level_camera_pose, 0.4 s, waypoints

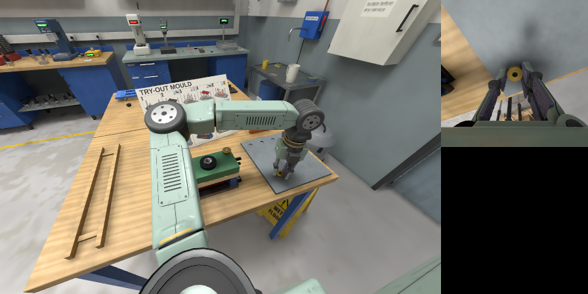R 231 453 352, 0 100 0, 99 0 -10, 28. Base. Camera 495, 0 68 74, 100 0 0
R558613338500600500599500490028 B500500500

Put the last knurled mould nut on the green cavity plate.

R540582334500600500596500528022
